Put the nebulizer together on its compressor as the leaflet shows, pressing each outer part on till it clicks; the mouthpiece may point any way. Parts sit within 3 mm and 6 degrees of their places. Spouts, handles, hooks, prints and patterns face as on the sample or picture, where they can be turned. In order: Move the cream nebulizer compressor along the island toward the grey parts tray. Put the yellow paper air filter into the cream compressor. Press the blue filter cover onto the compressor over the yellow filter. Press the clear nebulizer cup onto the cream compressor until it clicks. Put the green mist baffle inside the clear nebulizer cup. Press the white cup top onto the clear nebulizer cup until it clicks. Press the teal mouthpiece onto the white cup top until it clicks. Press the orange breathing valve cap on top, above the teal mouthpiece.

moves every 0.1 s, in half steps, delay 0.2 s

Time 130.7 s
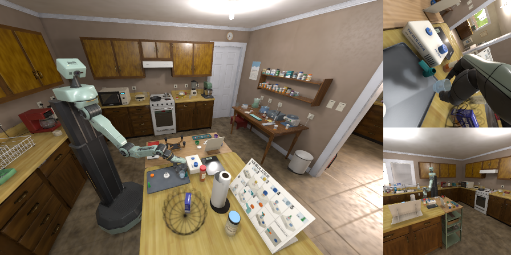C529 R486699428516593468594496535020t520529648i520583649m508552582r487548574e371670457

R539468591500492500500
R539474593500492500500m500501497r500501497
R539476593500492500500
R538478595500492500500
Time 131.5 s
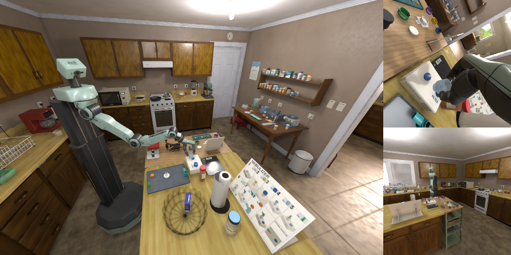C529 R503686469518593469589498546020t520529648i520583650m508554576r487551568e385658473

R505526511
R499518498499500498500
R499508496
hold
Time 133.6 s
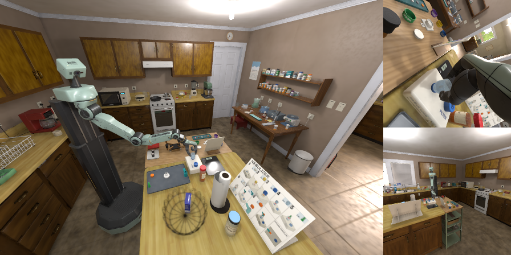C529 R507696477520593470587497549019t519529648i520583649m508554577r487552568e386657477

R500532500i507459483
R500532500
hold
hold
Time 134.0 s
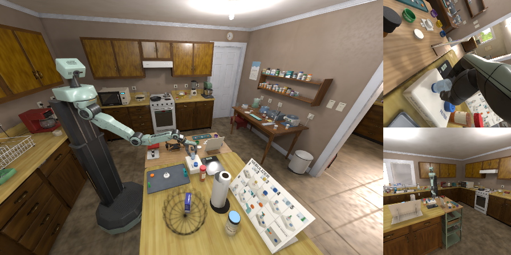C529 R507697477521593470587496549019t517530648i520583649m508554576r487552568e386657477

R500536500
R500542500
R500546500
R500550500
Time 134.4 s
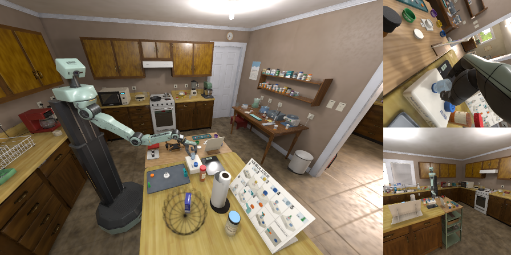C529 R507697477521593470587496549019t517530648i521583649m508554576r487552568e386657477

hold
hold
R502534499
R502520499
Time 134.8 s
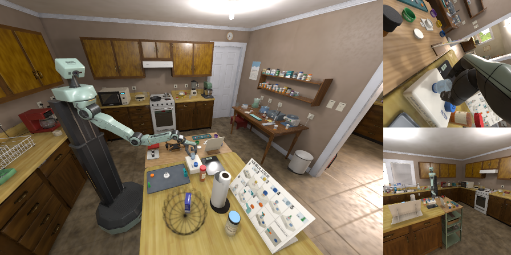C529 R506697477522593470587495548020t516530648i520582649m508554576r487552568e386657478

R502506499
R500494500
R500494500t507542484m500500499
hold
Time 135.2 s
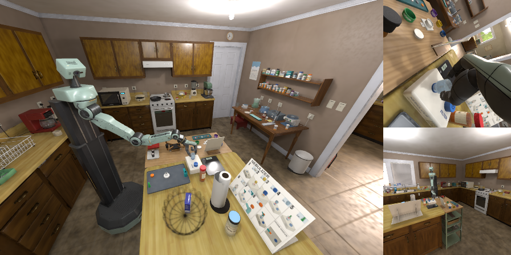C529 R507697477520593470587497549020t517529648i521582649m508554576r487552568e386657477

hold
Rt502523494i502479494
R498500501t500499500i500499500m500500501
Ri500501500
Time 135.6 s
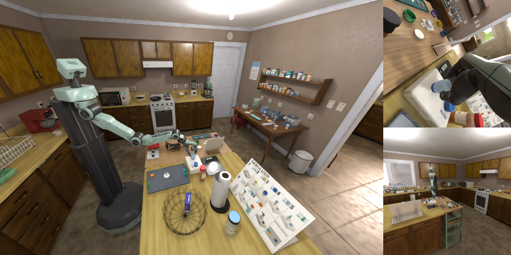C529 R507696477520593470587497549020t518529648i521582649m508554575r487552568e386657477

hold
R500500500t501500500
Rt500499500i501500500
Rt500495500i500504500r500500501
Rt501491500i499510500m500499506r500498505
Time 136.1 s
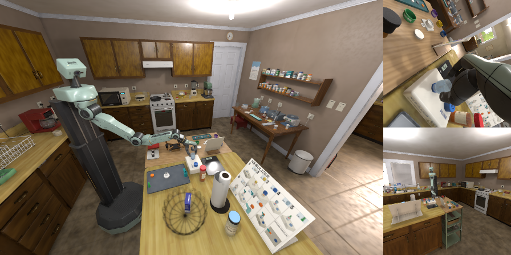C529 R507696477520593470587497549024t517526648i521585650m508554576r487552568e386657477

Rt502492500i498510500m500498509r500497508
Rt502496500i499505500m500498509r500497508
R500498500t501505500i499498500m500499508r500499508
R500486500t500510500i499493500
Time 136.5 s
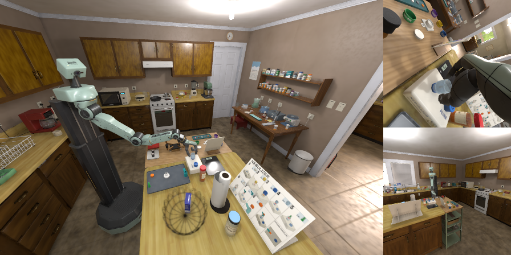C529 R507696477520593470587497549036t519518649i520594650m508553583r487549574e386657477

R495472497t500512500i499491500
R476462482500502500500t500510500i500489500
R455460464501506502500t501502500i501497500
R436472449503510501500t501515496i502484496m500500498r500500497
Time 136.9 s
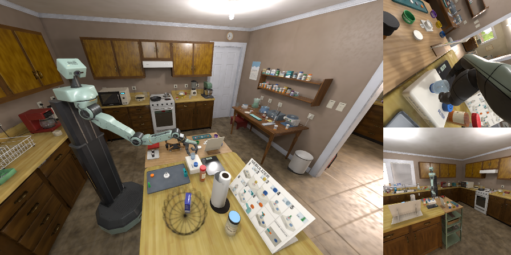C529 R506693477520593470587497549024t519527649i519588650m508552589r487549580e386657477

R425490440503510501500t500499500i500499500m500501500r500499500
R419502435501510502500t500501501i500498501
R419504435501512502500t500505499i500495499m499500500r499500500
R419508435503512503500t502524493i504477493m500500496r500500497
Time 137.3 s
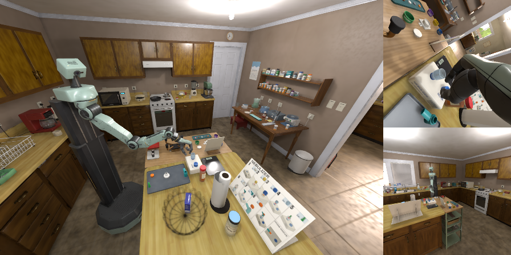C529 R491687465518594470590496543010t520536647i521577649m508552588r487548579e375669472

R419510435503512503500t500501500i500499500m500500501r500501500
R419512435501512502500t499491503i498509503m500500502
R419514435501510502500t499485504r500500502
R419514435503510503500i499506501
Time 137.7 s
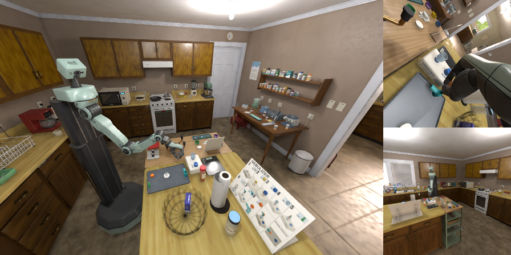C529 R473689451515594470594496535000t520545646i522569647m508552588r487548578e362678467

R420512437503512503500
R420514437501512502500
R419514435501510502500
R419514435501510502500
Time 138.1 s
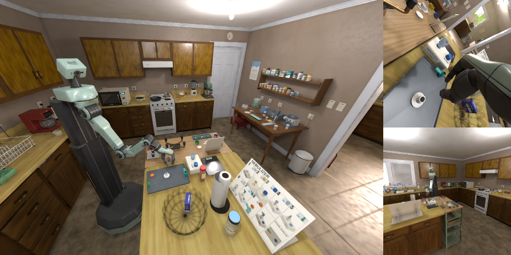C529 R454691437513595471596496527013t520533649i520579650m508552590r486548580e350685464

R419516435503512501500
R420520437503512503500
R422522438501510504500
R430530444501510502500
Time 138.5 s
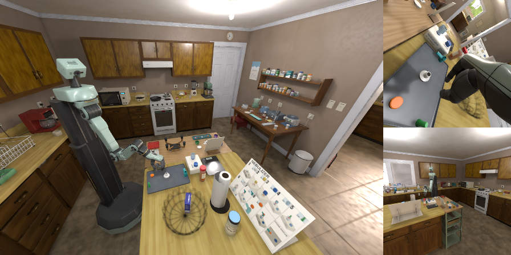C529 R438694425511595471598495520013t520533649i520579650m508552590r486548580e340688462

R442536453501508502500
R466534473501506502500
R489530491
R500520500
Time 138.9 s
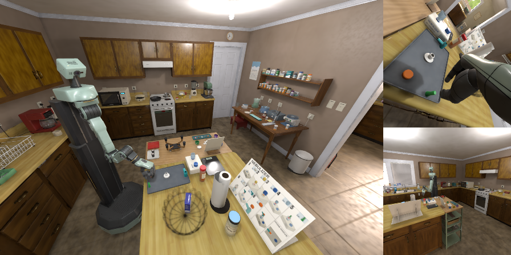C529 R423700413508596472599496513013t520533649i520579650m508552590r486548580e330692462

R501508502
R500502500
hold
hold
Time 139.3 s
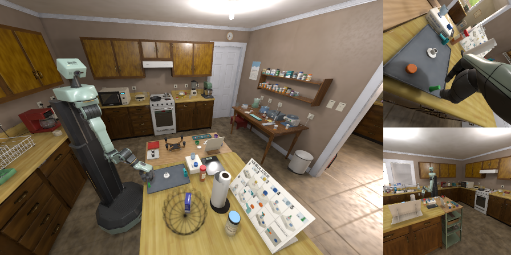C529 R421705412507596472599497512013t520533649i520579650m508552590r486548580e328692463

R500506500
R500514500
R498524501
R498532501t500502500i500499500
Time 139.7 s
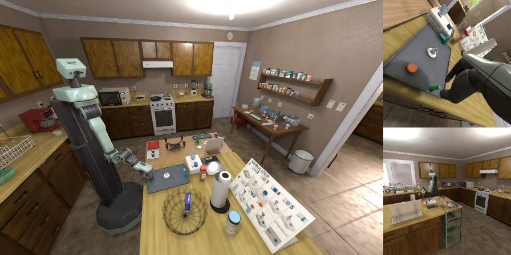C529 R421705412507596472599497512013t520533649i520579650m508552590r486548580e327692463

R500528500t500506500i500496500
R500518500
R500508500t500505500i501496500
Rt500504500i501496500
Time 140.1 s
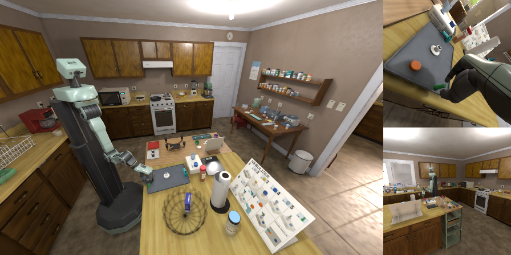C529 R421711412506596472599497512011t520535649i521578650m508552590r486548580e325693465

Rt500504500
Rt500504500i500496500
Rt500504500i500496500
Rt499500500i499500500
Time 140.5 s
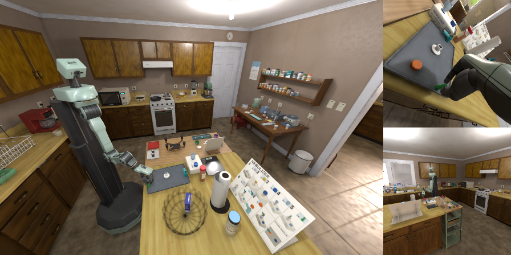C529 R421712412507596472599497512002t520541649i522573650m508552590r486548580e325693465

Rt500504499i500497499m500500499r500500499
Rt501508497i501493497m500500496r500500497
R500498500t502511496i502490496r500500496
R500486500m500500496
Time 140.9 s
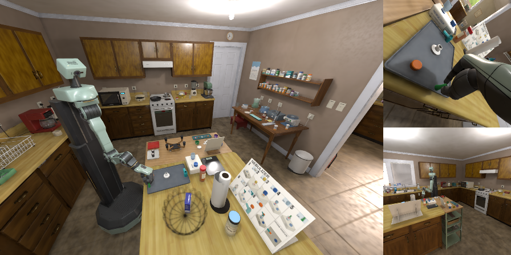C529 R421712412507596472599497512000t519543649i521571650m508552589r486548579e325693465

R503470503t501511497i502490497m500500496r500500497
R525456519500496500500m500500496r500500497
R547448536500492500500t501510497m500500496r500500497
R564450549500492500500i501490497m500500496r500501497
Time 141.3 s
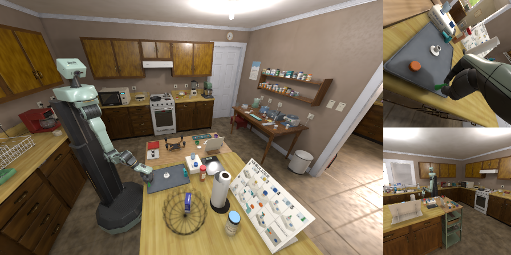C529 R422708412507596472599497512000t520544648i522571649m508553584r487548575e328692464

R574458557500490500500m500500496r500501497
R578462562500490500500
R578466562500490500500m500501497r500501497
R577470560500490500500
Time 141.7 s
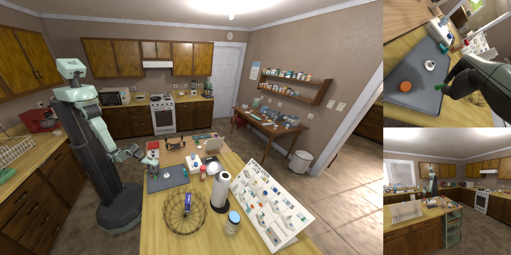C529 R435699422508596472598497518000t519544648i522571650m508553579r486549572e337690462

R578470562502488499500
R578472562501488497500m500500499r500501498
R578474562499490498500
R578474562500490500500
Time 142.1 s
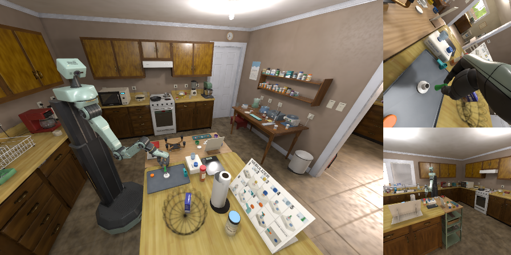C529 R452691436510596473596498526000t519544648i522571650m508554577r486550569e352684463

R580472561500490500500
R579472559501488497500
R580474561501488497500
R578476562499490498500
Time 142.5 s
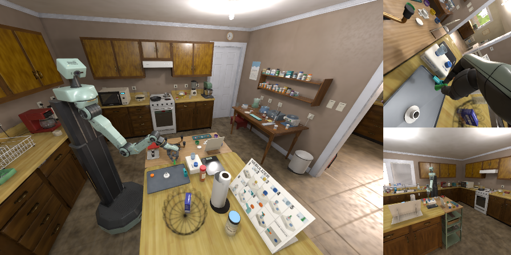C529 R470685449511596473594499533000t519544648i522571650m508554576r486551567e366676466

R578476562499490498500
R580478561501488497500
R579482559501488497500
R577492558501490497500
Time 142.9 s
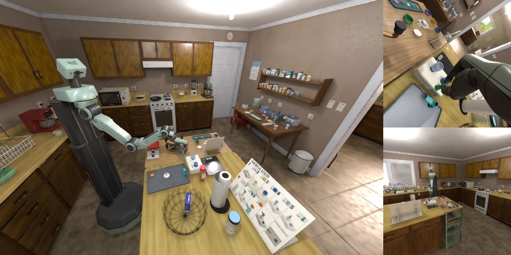C529 R488680463513596474591499541000t519544648i522571650m508554576r486551567e379664470

R566504551501492497500
R538518528499494498500
R511526507
R499518498
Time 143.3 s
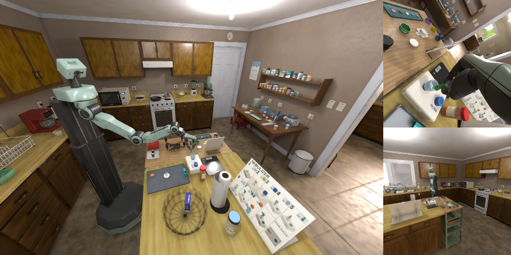C529 R505678476515596475588499548000t519544648i522571650m508554576r486551567e391651475

R499508496501500497500
hold
hold
hold
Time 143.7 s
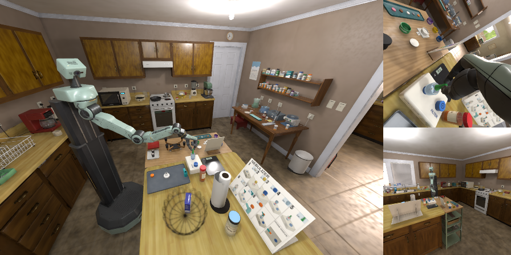C529 R506682477516596475587498549000t519544648i522571650m508554576r486551567e391651476

hold
hold
R499504498502500499500
R499510498501500497500
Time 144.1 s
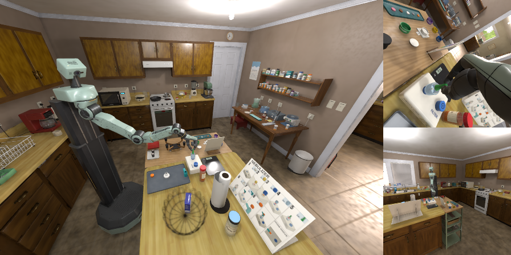C529 R506682477516596476587498549000t519544648i522571650m508554576r486551567e391651476

R500520500501500497500
R498526501
R500528500
R500526500
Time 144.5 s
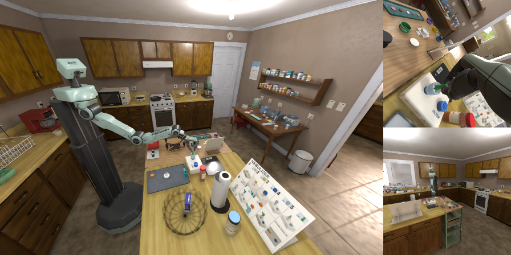C529 R506686477518596477587496549000t519544648i522571650m508554576r486551567e389653475

R500520500
R500514500
Rt502510497r500501500
hold
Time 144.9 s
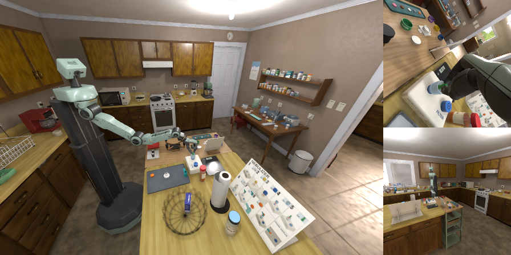C529 R507690477518596477587496549000t519544648i522571650m508554576r486551567e389654475

hold
R500502500t501505499i500495499
Rt499500500i500499500r500499500
Rt500499500i500501500
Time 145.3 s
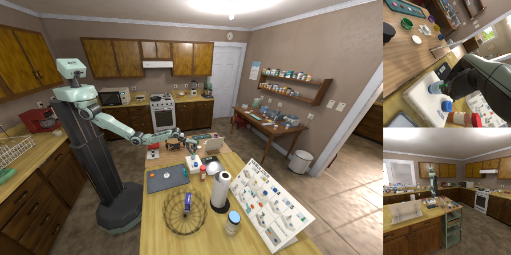C529 R506691477518596477587496549000t519544648i522571650m508554576r486552567e388654475

hold
Rt500499500i500501500
Ri500502500
Rt500494500i499506500m500500501r500500501
Rt501490500i499508500m500500502r500498506
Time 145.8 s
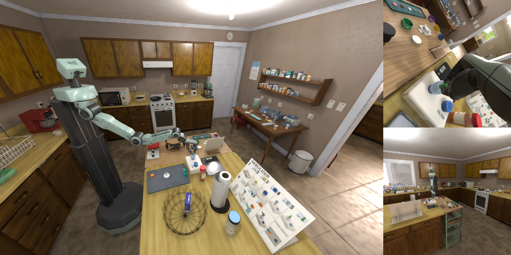C529 R506691477518596477587496549001t519543648i521572650m508554576r486551567e388654475

Rt501488500i499507500m500499508r500497508
Rt501488501i499502500m500499506r500497508
R498498501t500495500i499501500m500497506r500499506
R500486500t500497500i500503500m500498505r500500504
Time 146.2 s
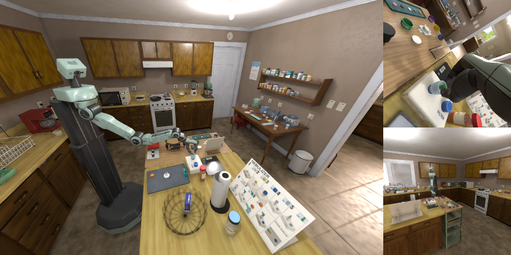C529 R507691477518596477587496549012t519535648i521579650m508553579r487549572e388654475

R495474497t500497500i500505500r500501503
R476468482500502500500
R451472465500504500500i499502500m500501502
R433486452500506500500
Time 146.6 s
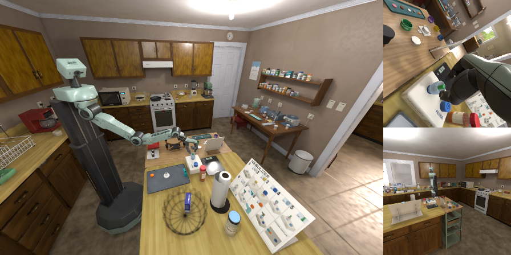C529 R505687477518596477587496549019t520529648i520584650m508550587r486548579e387656475

R423504442500506500500
R421518441498506501500m500501502
R421524443499506503500
R422526445499506503500
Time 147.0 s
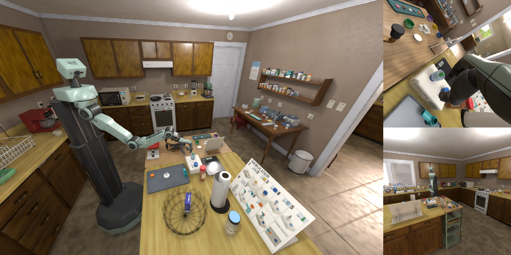C529 R492685467518595476589495546021t519527648i520585650m508551588r486549579e379665471

R421526443499506503500
R421528443499506503500
R421530443499506503500
R424532444499506503500
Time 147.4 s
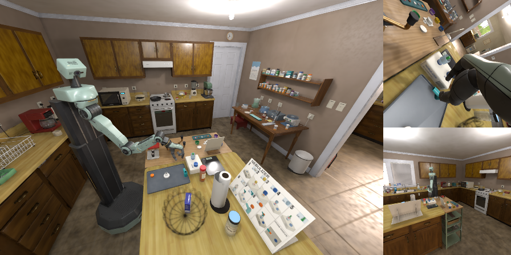C529 R473691453517595474591495541022t519527648i520585650m508552589r486549579e362678466

R426536445499506503500
R435544453
R449548464500504500500
R473542479
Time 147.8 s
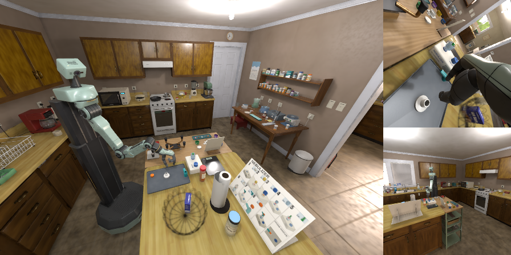C529 R456698441515595473593496538022t519527648i520585650m508552589r486549579e348686465

R491532492
R500518500499500503500
R501506502
hold
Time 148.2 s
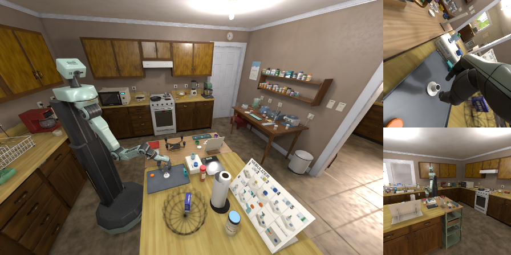C529 R450706437515595473593496536022t519527648i520585650m508552589r486549579e343688465

R500500500
hold
hold
R500508500
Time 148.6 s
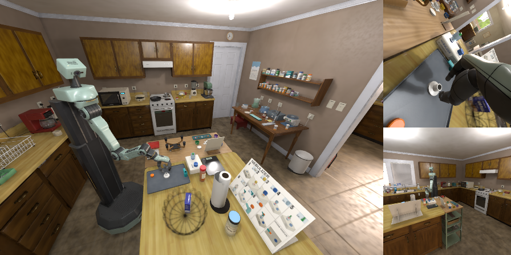C529 R450707438514595472593497536022t519527648i520585650m508552589r486549579e343688465

R499516498
R499528498
R500536500t500501500i500499500
R500532500t500504500i501496500
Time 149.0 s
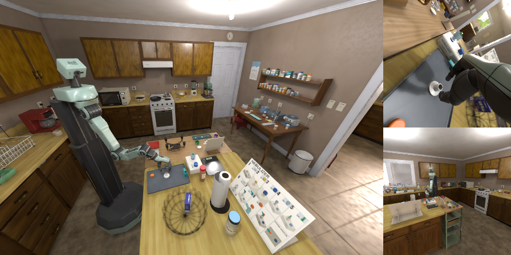C529 R451709437514595472593497536022t519527648i520585650m508552589r486549579e342688465

R498522501
Rt500504500i500495500
R500502500t500503500i500496500
Rt500503500i500496500
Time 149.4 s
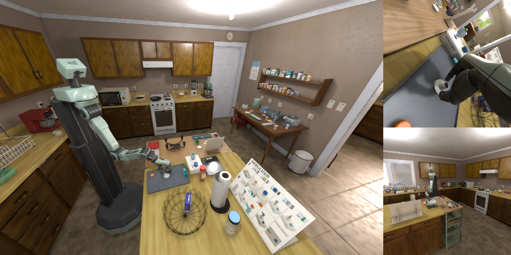C529 R450716437514595472593497536017t520531648i521582650m508552590r486549579e340689466

Rt500503500i501495500
Rt500503500
Rt500504500i501495500
Ri500496500
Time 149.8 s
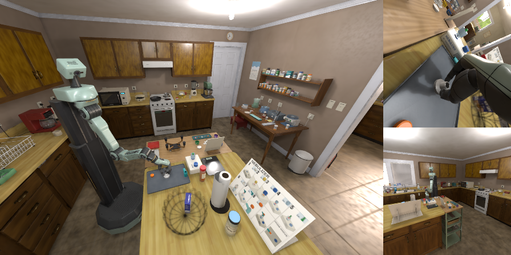C529 R450716437514595472593497536011t520534648i521577650m508552590r486549579e340689466

Rt500501499i500498499
R500496500t500508498i501492497m500500497r500500498
R500484500t501515496i502486495m500499496r500500496
R503470503t501517495i502484495
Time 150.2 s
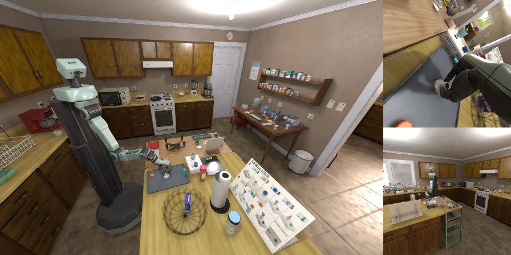C529 R450716437514595472593497536009t520535649i521575650m508552590r486549579e340689466

R519450515t502517495m500500496r500500497
R541438529500498500500m500500496r500500497
R559438540500496500500m500500496r500500497
R570444550501494502500i503484495m500500496r500501497
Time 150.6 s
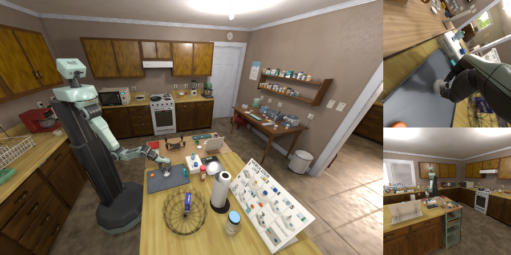C529 R454707440515595472593496537006t519537648i521573650m508552585r487549575e346687466

R575448552501494502500m500500496r500501497
R575452554500494500500
R576456556501494497500m500501497r500501497
R576458556501494497500
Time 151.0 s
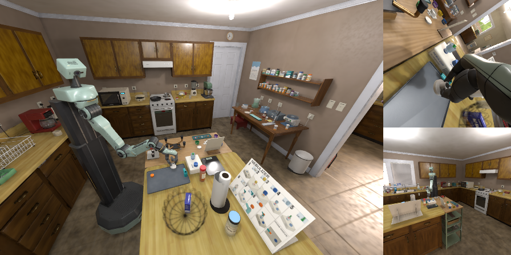C529 R467696449514595473592498540006t519537648i522573650m509552580r486549572e359680466

R576458556500494500500
R578458555500494500500m500501498r500501498
R578460555499494498500
R578464555501494497500
